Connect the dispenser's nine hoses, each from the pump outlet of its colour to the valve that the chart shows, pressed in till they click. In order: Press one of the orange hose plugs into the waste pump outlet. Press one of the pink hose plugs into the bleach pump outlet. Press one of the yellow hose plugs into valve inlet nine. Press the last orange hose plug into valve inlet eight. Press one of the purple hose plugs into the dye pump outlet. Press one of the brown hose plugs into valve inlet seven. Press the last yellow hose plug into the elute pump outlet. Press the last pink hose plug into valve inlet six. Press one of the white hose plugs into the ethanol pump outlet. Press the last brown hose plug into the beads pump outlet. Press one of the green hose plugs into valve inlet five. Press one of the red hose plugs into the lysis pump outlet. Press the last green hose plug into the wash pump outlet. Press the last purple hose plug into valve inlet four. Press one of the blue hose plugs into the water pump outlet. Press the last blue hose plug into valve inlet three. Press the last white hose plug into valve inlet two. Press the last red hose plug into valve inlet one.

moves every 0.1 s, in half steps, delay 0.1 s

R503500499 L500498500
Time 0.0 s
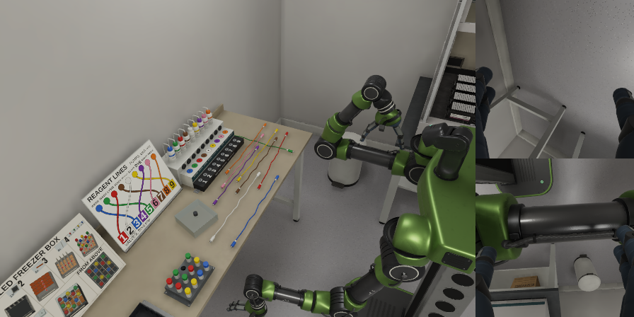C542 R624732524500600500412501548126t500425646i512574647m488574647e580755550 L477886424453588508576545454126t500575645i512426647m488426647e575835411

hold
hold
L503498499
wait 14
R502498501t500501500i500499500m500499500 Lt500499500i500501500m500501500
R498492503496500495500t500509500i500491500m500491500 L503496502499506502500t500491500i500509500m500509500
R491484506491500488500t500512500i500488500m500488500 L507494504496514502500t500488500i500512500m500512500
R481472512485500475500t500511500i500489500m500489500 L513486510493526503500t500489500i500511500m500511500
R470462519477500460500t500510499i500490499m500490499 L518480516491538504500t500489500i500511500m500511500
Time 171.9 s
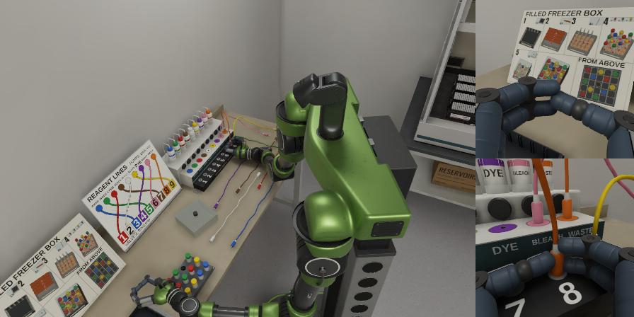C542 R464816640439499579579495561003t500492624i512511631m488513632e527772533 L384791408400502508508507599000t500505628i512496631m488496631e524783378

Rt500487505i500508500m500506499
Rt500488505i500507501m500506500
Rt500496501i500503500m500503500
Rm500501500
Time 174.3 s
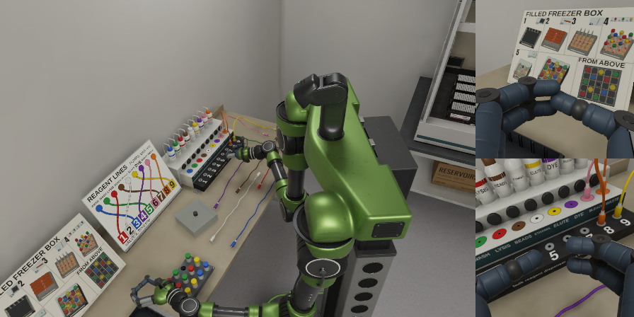C542 R468797596438542566576512564023t500479629i512519630m488519630e536784488 L384791408400502508508507599000t500505628i512496631m488496631e524783378

R466502398435510472500
R467502396435514472500
R466506395436518471500
R467506393438522472500
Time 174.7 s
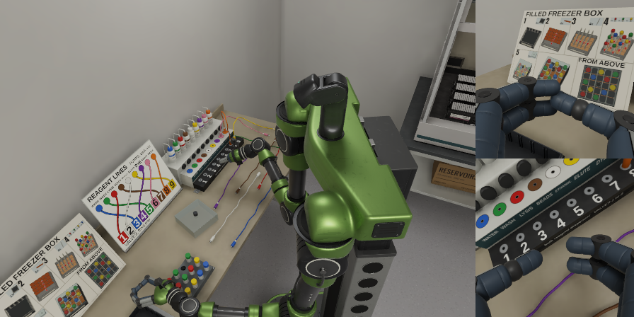C542 R462799580450572549582521553023t500479629i512519630m488519630e537784485 L384791408400502508508507599000t500505628i512496631m488496631e524783378

R465508392439526470500
R466510390439530470500
R466512390440536468500
R469514390440540468500
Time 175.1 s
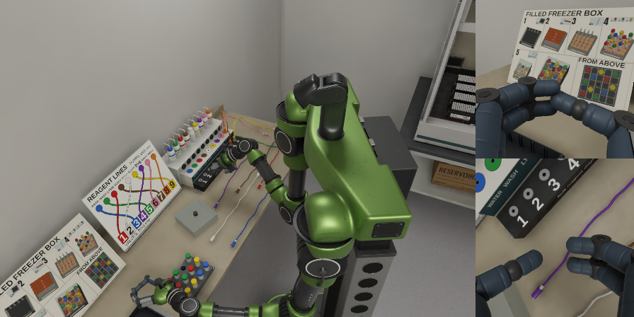C542 R457801562469591527592521533023t500479629i512519630m488519630e536784487 L384791408400502508508507599000t500505628i512496631m488496631e524783378

R470516391444544469500
R473520395448546471500
R475528406456546473500
R479540422464542478500
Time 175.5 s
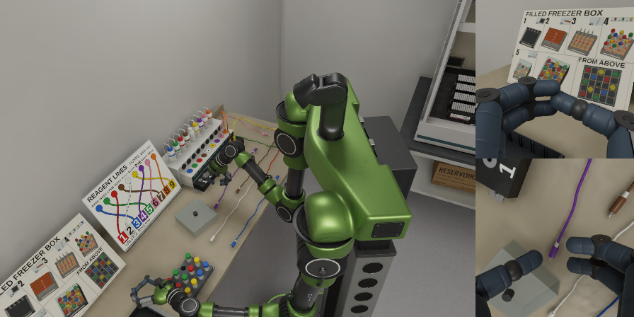C542 R452804545490599503599510505023t500479629i512519630m488519630e534784490 L384791408400502508508507599000t500505628i512496631m488496631e524783378

R485552440474532482500
R492556460483522490500
R498554476490512494500
R501544487
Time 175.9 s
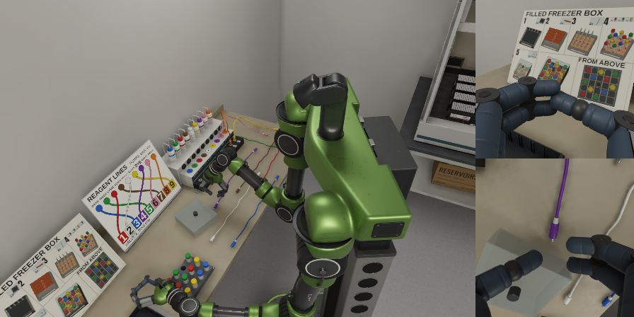C542 R450812535499599489599500487023t500479629i512519630m488519630e533784490 L384791408400502508508507599000t500505628i512496631m488496631e524783378

R501532494
hold
hold
hold
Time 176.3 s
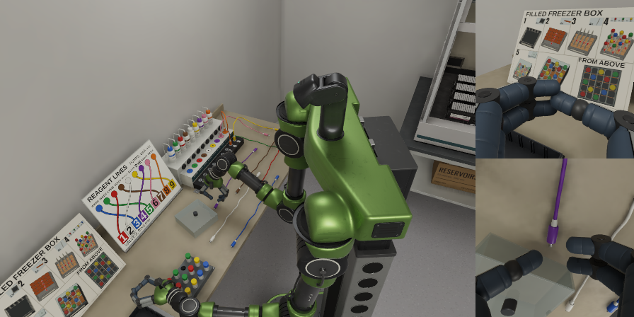C542 R450817534499599488599499486023t500479629i512519630m488519630e534784489 L384791408400502508508507599000t500505628i512496631m488496631e524783378

hold
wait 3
R502504501500508500500
R502512504500516500500
R502526504500520500500
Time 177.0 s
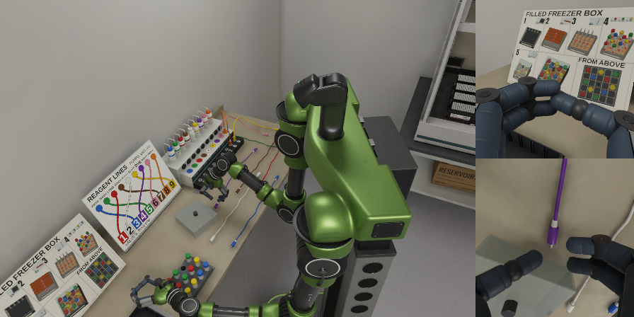C542 R450818534499599488599499484023t500479629i512519630m488519630e534784489 L384791408400502508508507599000t500505628i512496631m488496631e524783378

R502536504500522500500
R501542503
R502544501500510500500
R502542501
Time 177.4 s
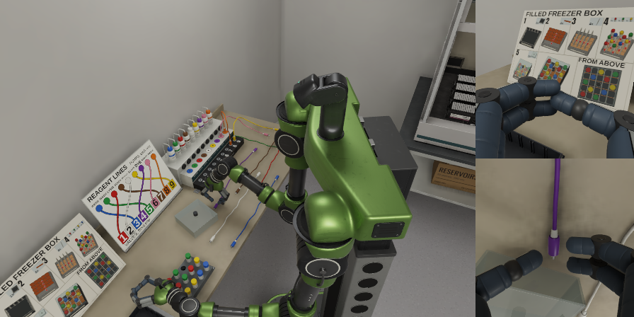C542 R450824535498599488597499474023t500479629i512519630m488519630e536784487 L384791408400502508508507599000t500505628i512496631m488496631e524783378

R503536499
R503530499
R503524499
R501516498
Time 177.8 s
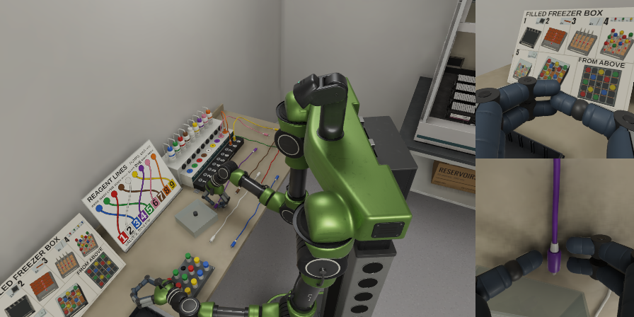C542 R450830535498599488596499473022t500480629i512519630m488519630e537784487 L384791408400502508508507599000t500505628i512496631m488496631e524783378

hold
Rt500503501i500497501m500496500
Ri500496501m500495500
hold
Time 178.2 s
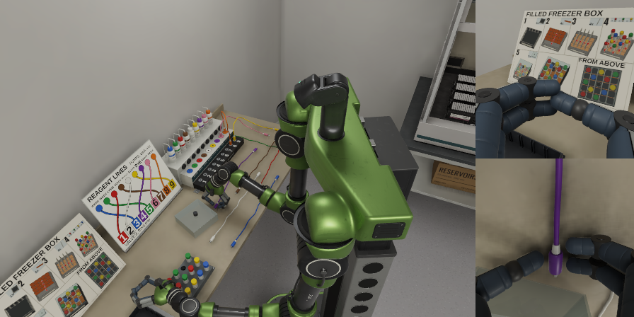C542 R449830535497599489596500472019t500482628i512518629m488517630e537784487 L384791408400502508508507599000t500505628i512496631m488496631e524783378

Rt500503502i500496501m500495500
R505510499t500503502i500496501m500495500
Rm500495500
Rt500498501i500496501m500499500
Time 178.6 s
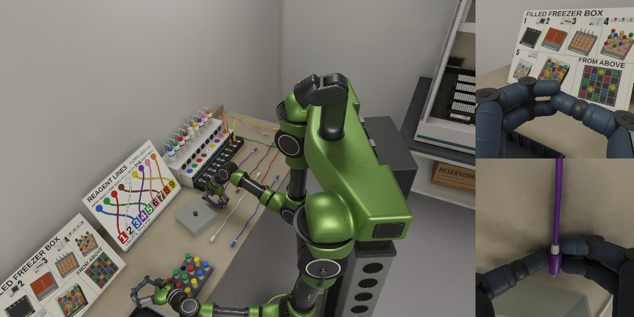C542 R449830535497599489596500472010t500486628i512513630m488512631e537784487 L384791408400502508508507599000t500505628i512496631m488496631e524783378

Ri500496501m500501500
Rt500507496i500495498m500493496
Rt500516490i500490494m500486492
Rt500522484i500486490m500482488
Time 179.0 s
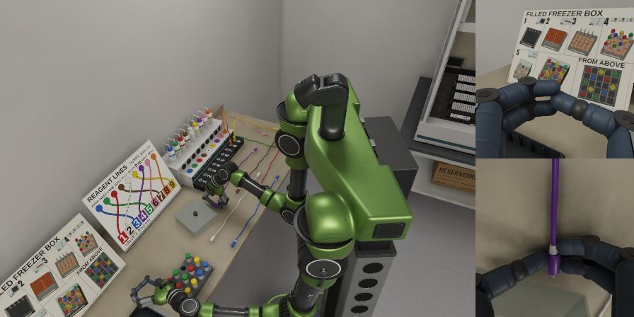C542 R449830535497599489596499472007t500486627i512510629m488511630e537784487 L384791408400502508508507599000t500505628i512496631m488496631e524783378

Rt500519486i500486492m500483489
R503504499
R503496499t500517488
R503486499
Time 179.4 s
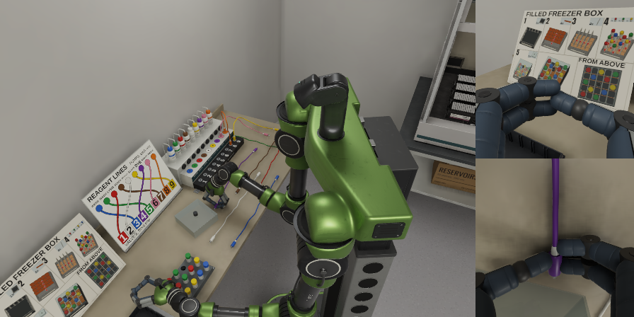C542 R450830535498599488596499472004t500489625i512510628m488511630e537784487 L384791408400502508508507599000t500505628i512496631m488496631e524783378

R503472499
R503460499
R503454499
R501454498
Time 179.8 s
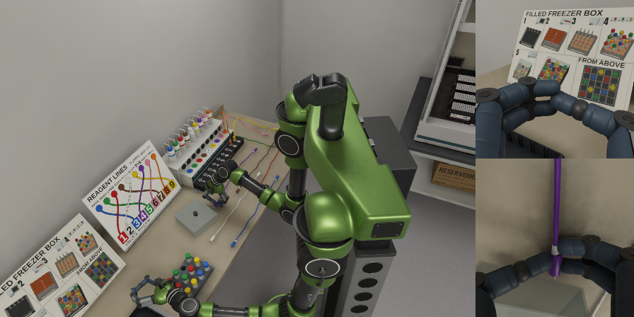C542 R450827535498599488596499473004t500490625i512510629m488511630e537784487 L384791408400502508508507599000t500505628i512496631m488496631e524783378

R500460500
R500470500
hold
R503490499
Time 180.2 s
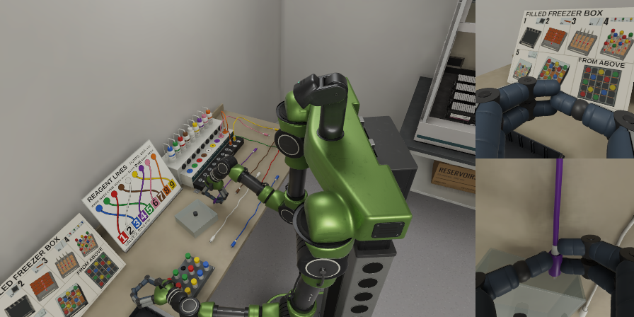C542 R450821535498599488596499473004t500490625i512510629m488511630e536784488 L384791408400502508508507599000t500505628i512496631m488496631e524783378

hold
hold
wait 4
R501490498
R501478498
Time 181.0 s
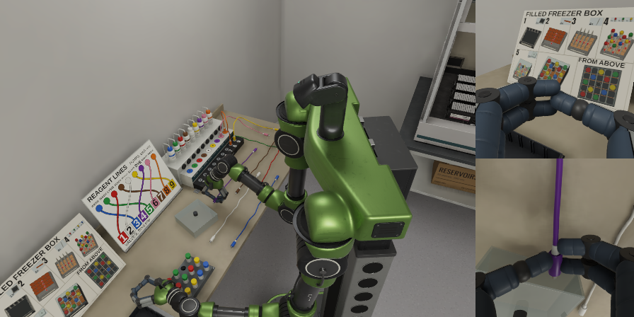C542 R450820535498599488596499473004t500490625i512510629m488511630e536784488 L384791408400502508508507599000t500505628i512496631m488496631e524783378

R502460501502498501500
R501444505503496502500
R503430514509490505500
R504424524515484509500
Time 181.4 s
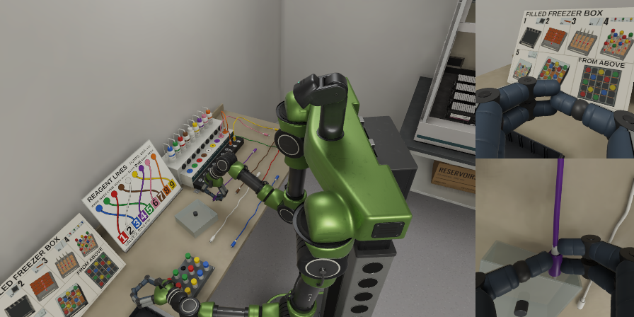C542 R450815535497599489596499473004t500490625i512510629m488511630e535784488 L384791408400502508508507599000t500505628i512496631m488496631e524783378

R507428542526474516500
R508438556536464522500
R510450572546458525500
R509460582555456529500
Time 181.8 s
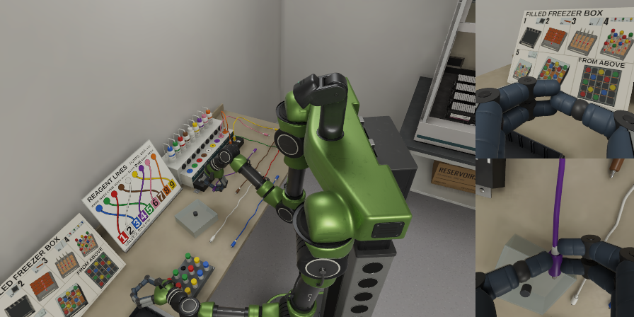C542 R450804541491600500599509486004t500490625i512510629m488511630e534784489 L384791408400502508508507599000t500505628i512496631m488496631e524783378

R508464591562458528500
R508468594565460528500
R507470596567464524500
R507472596568470523500
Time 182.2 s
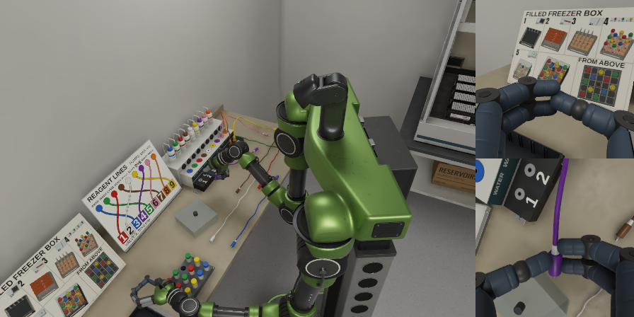C542 R451798556473593526596524515004t500490625i512510629m488511630e537784486 L384791408400502508508507599000t500505628i512496631m488496631e524783378

R508474594569476521500
R510476595570480519500
R510478595571484517500
R509480597571486515500
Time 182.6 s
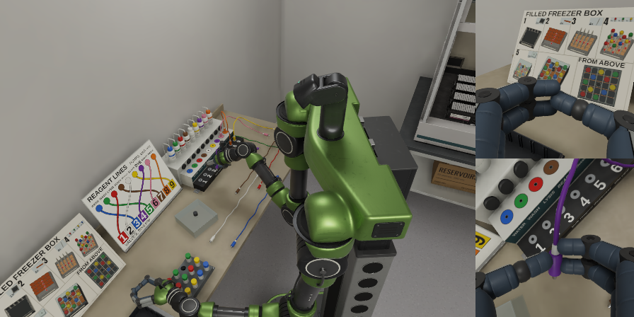C542 R451794572457574551589525538004t500490625i512510629m488511630e539784483 L384791408400502508508507599000t500505628i512496631m488496631e524783378

R509482597570492512500
R508482598570494512500
R509484597569500509500
R509486597569502506500
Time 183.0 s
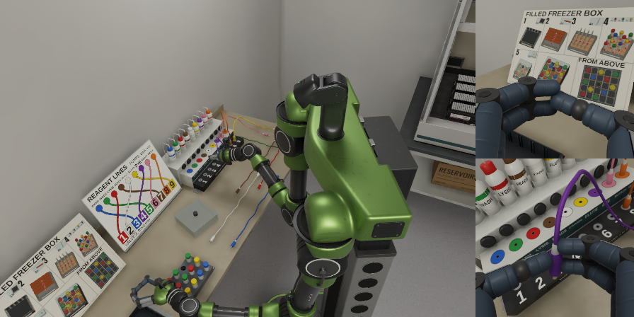C542 R452790588448547572584514552004t500490625i512510629m488511630e538784484 L384791408400502508508507599000t500505628i512496631m488496631e524783378

R506492597563506503500
R504500598557506499500
R500508600546508497500
R495518600537506497500
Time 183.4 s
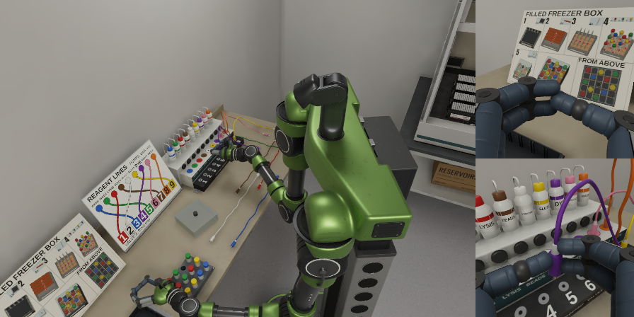C542 R453788604449518584585498552004t500490625i512510629m488511630e535784489 L384791408400502508508507599000t500505628i512496631m488496631e524783378

R490528601524504498500
R485536601
R484538596505502499500
R484538584
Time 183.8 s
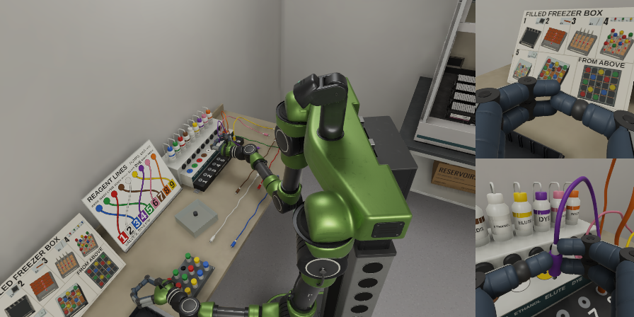C542 R451792620451504587586489549004t500490625i512510629m488511630e529783502 L384791408400502508508507599000t500505628i512496631m488496631e524783378

R485532568
R488526551
R492518533
R496512519
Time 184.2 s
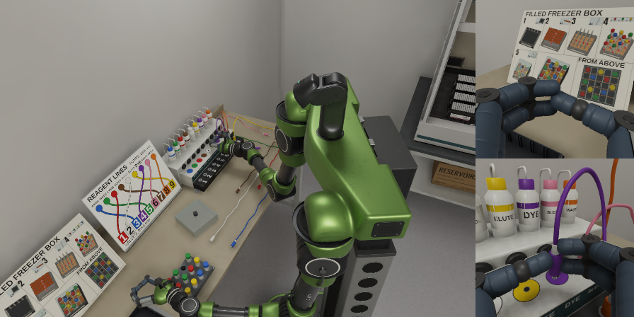C542 R448798633451504587587488549004t500490625i512510629m488511630e524780514 L384791408400502508508507599000t500505628i512496631m488496631e524783378

R499506509
hold
hold
R501498498
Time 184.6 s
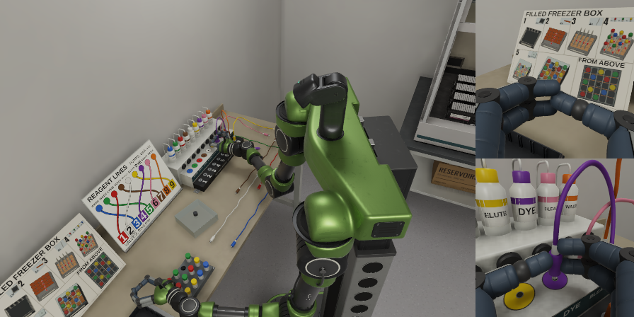C542 R448800635452504587587488549004t500490625i512510629m488511630e523779517 L384791408400502508508507599000t500505628i512496631m488496631e524783378

hold
hold
hold
hold
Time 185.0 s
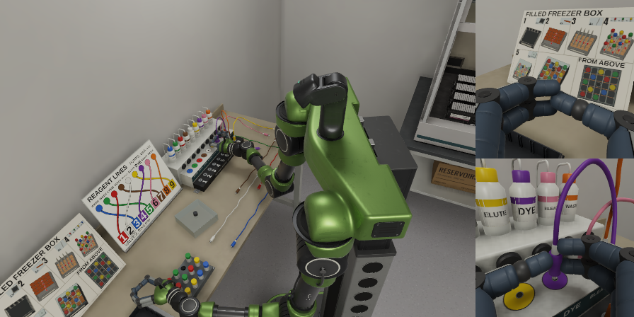C542 R448800635452504587587488549004t500490625i512510629m488511630e523779517 L384791408400502508508507599000t500505628i512496631m488496631e524783378

hold
hold
hold
R501504503502500501500
R498510508
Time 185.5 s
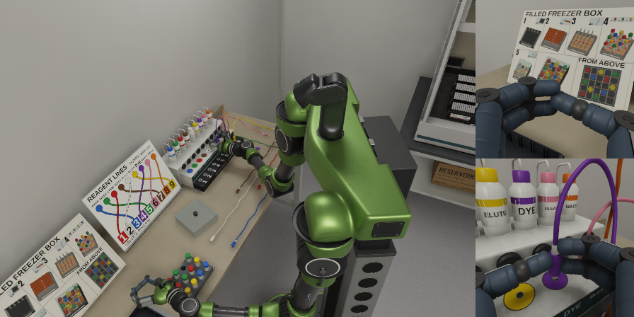C542 R448800635452504587587488549004t500490625i512510629m488511630e523779517 L384791408400502508508507599000t500505628i512496631m488496631e524783378

R497512512
R495512511
R497510510
R498510508
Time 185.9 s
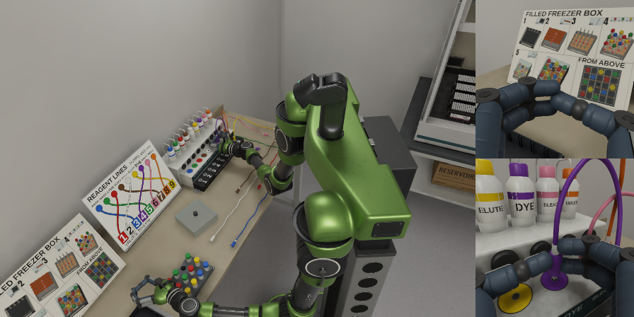C542 R447802637452503587587488548004t500490625i512510629m488511630e522778520 L384791408400502508508507599000t500505628i512496631m488496631e524783378

R500510504
R500510500
R501512498
R502518497
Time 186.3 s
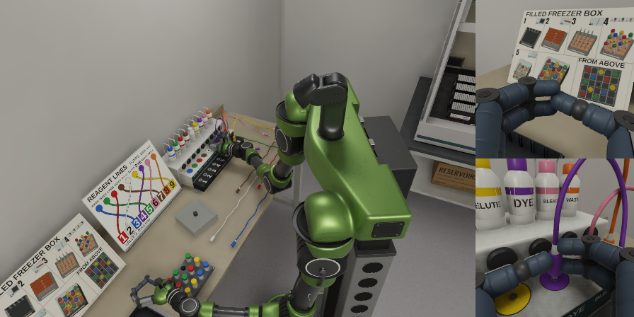C542 R446804638452503587587488548004t500490625i512510629m488511630e521777521 L384791408400502508508507599000t500505628i512496631m488496631e524783378

R501526498
R501532498
R503538499
R504540498
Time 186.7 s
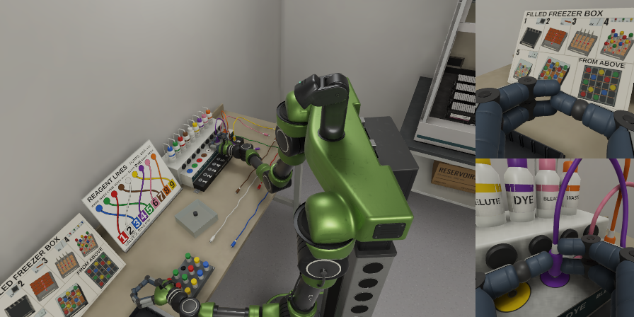C542 R446805638452502587587487548004t500490624i512511629m488511630e521776522 L384791408400502508508507599000t500505628i512496631m488496631e524783378

R504540498
R503536499
R503518499
R504506498
